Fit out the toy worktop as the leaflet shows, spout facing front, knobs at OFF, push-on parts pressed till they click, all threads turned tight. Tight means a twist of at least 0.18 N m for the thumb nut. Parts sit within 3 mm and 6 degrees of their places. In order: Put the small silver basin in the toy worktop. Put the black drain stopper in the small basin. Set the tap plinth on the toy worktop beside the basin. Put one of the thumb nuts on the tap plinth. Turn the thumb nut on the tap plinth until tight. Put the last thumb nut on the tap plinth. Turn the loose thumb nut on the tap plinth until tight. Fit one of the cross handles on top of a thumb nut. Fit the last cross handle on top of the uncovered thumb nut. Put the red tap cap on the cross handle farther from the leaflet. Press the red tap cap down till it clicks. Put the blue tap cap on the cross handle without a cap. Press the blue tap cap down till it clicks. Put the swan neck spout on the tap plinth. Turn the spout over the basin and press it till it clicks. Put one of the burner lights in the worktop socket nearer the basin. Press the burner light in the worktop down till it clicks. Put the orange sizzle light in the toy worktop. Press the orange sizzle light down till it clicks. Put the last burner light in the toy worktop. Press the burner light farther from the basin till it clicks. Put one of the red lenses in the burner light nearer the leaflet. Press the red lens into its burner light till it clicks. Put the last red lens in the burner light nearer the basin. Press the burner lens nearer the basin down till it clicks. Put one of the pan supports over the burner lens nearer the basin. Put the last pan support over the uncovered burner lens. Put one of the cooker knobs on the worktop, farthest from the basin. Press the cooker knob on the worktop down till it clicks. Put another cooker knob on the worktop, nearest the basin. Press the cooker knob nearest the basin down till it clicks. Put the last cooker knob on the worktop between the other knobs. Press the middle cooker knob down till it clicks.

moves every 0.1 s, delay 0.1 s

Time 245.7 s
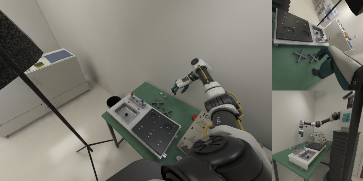C544 R578641387501599510401502489040t515519624i524574626m506574625r490540566l478539560e584586311 E470544

B492498495
B493498495
B485495490
B474491483
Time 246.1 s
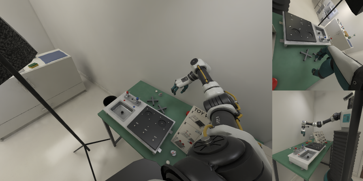C544 R579641387501600509401502489040t515519624i524574626m506574625r490540566l478539560e586586309 E470544

B465488478
B459486473
B455485471
B455485471
